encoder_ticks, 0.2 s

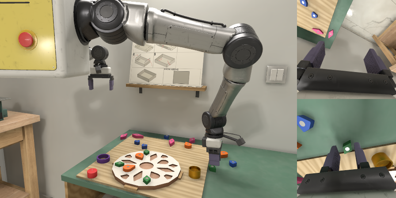R joints -16 84 -40 93 68 -38 -51, 224 -614 900, -3 -9 -100, -93 36 0, 36. L joints 73 7 -82 97 74 -98 88, 442 -76 1166, 0 0 -100, 0 100 0, 94. Torso joints 550. Base. Camera -552 -378 1290, 98 6 -18, 6 -100 1
1868,3002,1592,3101,2823,1614,1467,36,2881,2123,1116,3150,2890,935,3049,94,550,0,0,2048

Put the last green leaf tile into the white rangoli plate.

1861,2998,1590,3065,2945,1664,1348,36,2881,2123,1116,3150,2890,935,3049,94,550,0,0,2048
